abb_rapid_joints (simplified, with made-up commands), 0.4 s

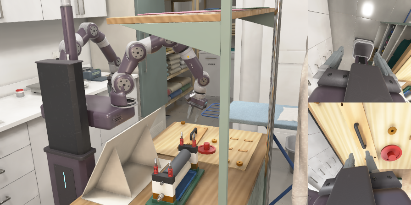R joints 51 27 31 91 15 43 -56, 320 -440 142, 3 25 -97, -11 -96 -26, 36. L joints -8 23 25 97 0 35 8, 444 134 178, 0 0 -100, 0 -100 0, 94. Torso joints 771. Base. Camera -1117 -1024 693, 83 47 -28, 48 -88 -5
T_ROB_R: MoveAbsJ [50.6,27.1,30.7,90.5,15.4,43.2,-56.4], v10, fine, tool0;
T_ROB_R: g_MoveTo 35.7;
T_ROB_L: MoveAbsJ [-8.0,22.6,25.0,97.0,0.0,35.4,8.0], v10, fine, tool0;
T_ROB_L: g_MoveTo 94.0;
Set_torso [770.9];
Set_base [0.0,0.0,0.0];

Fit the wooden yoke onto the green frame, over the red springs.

T_ROB_R: MoveAbsJ [47.1,36.0,31.1,82.7,18.7,42.2,-67.1], v150, fine, tool0;
T_ROB_L: MoveAbsJ [-8.0,22.5,25.0,97.2,0.0,35.4,8.0], v10, fine, tool0;
Set_base [0.0,0.1,0.0];
